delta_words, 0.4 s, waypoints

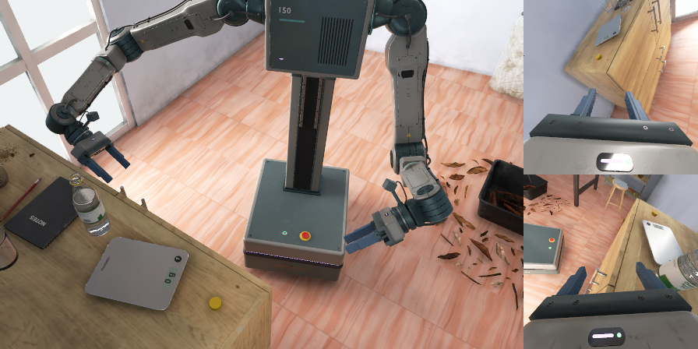R -419 909 838, 70 59 -41, -21 -39 -90, 92. L 211 870 566, -86 48 -20, 14 58 80, 54. Camera 982, 0 74 67, 100 0 0

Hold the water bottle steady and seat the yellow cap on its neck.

R left 55 down 7 near 35 tipaway 1 cw 25 tipright 15 L left 158 down 29 near 59 tipaway 21 ccw 10 tipleft 5
